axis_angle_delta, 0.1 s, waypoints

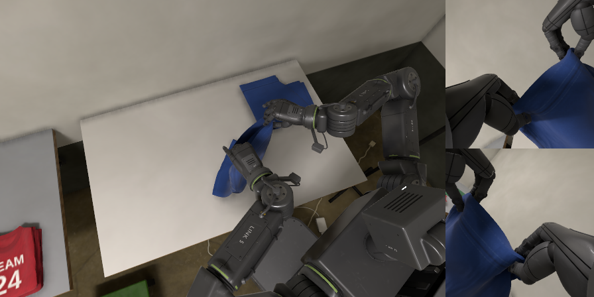R 465 -49 407, 45 23 -87, 77 40 50, 1, tips 13 26 103, 18 40 105, 3 39 106, -11 38 102, -23 70 92. L 447 76 406, 48 -11 -87, -84 20 -50, 0, tips 14 -27 103, 18 -39 104, 3 -38 105, -10 -38 102, -24 -73 93. Base. Camera 276 303 1080, 29 -27 -92, -67 -74 1

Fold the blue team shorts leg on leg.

right position: -1.1 -1.6 2.6; rotation: 0.05 0.02 -1.00 1.2; gripper: 0.0; thumb: 0.6 3.9 -2.4; index: -0.4 -2.4 -1.5; middle: 0.2 -1.4 -0.9; ring: 0.0 0.1 0.0
left position: -1.1 -1.5 2.7; rotation: 0.00 0.03 -1.00 2.0; thumb: 0.5 -3.8 -2.3; index: -0.3 2.4 -1.5; middle: 0.1 1.2 -0.8; ring: 0.0 -0.1 0.0; little: 0.0 -0.1 0.0
base: 0.0 0.0 0.0
